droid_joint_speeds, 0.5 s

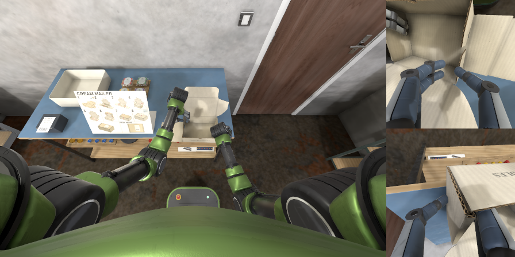R joints -14 -3 94 -33 -79 -70, 516 -158 826, 35 21 -92, -10 98 18, 4, tips 0 -11 144, 12 10 146, -12 9 145. L joints -17 22 79 -20 -105 -78, 579 57 908, 0 -35 -94, 1 94 -35, 17, tips 0 16 144, 12 -18 145, -12 -19 146. Torso joints 709. Base. Head 0 62. Camera 98 0 1696, 47 0 -88, 0 -100 0

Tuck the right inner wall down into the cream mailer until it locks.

[0.00, 0.00, 0.00, 0.00, 0.00, 0.00, 1.00, 0.000, 0.000, 0.000, 0.000, 0.000, 0.000, 0.000, 0.000, 0.000, 0.02, -0.01, -0.19, 0.02, 0.19, 0.05, 0.80, 0.000, 0.002, 0.001, 0.000, 0.000, 0.000, 0.000, 0.000, 0.000, 0.000, 0.000, 0.000, 0.000, 0.00, 0.00]
